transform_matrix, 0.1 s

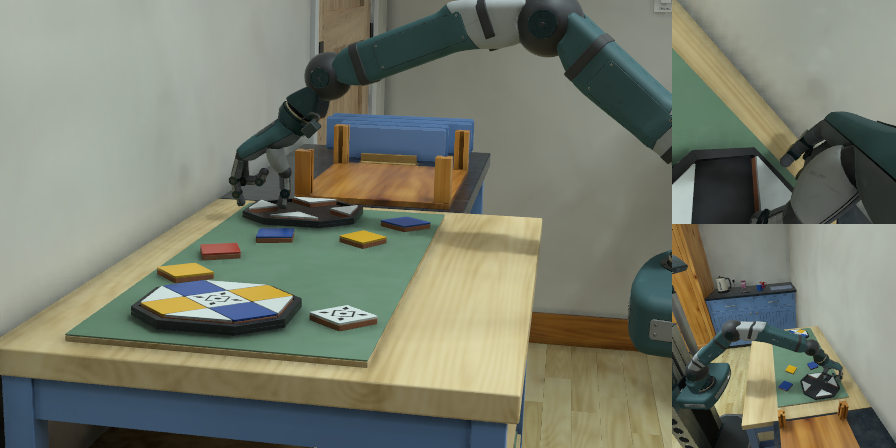R 770 16 35, 2 -13 -99, 98 18 0, 36, tips 15 12 125, 15 81 125, 6 44 74. Camera -49 1632 408, 38 -90 -22, -92 -39 2
matrix: -0.181 0.983 0.023 0.770 0.975 0.182 -0.128 0.016 -0.130 -0.001 -0.991 0.035; gripper: 0.036; thumb: 0.015 0.012 0.125; index: 0.015 0.081 0.125; middle: 0.006 0.044 0.074

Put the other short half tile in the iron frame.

matrix: -0.179 0.984 0.024 0.771 0.975 0.181 -0.131 0.017 -0.133 0.000 -0.991 0.035; thumb: 0.015 0.011 0.125; index: 0.015 0.082 0.125
